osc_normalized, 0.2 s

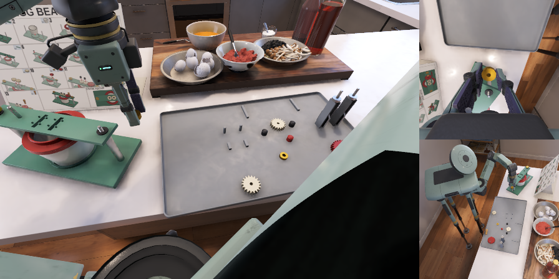R 537 -111 165, 0 0 -100, -91 42 0, 27. Base. Head -40 50. Camera 215 -49 422, 49 -41 -77, -64 -76 0

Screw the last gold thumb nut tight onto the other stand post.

[0.093, 0.155, 0.043, -0.001, -0.001, 0.311, 0.99, 0.000, 0.000, 0.000, 0.000, 0.000]
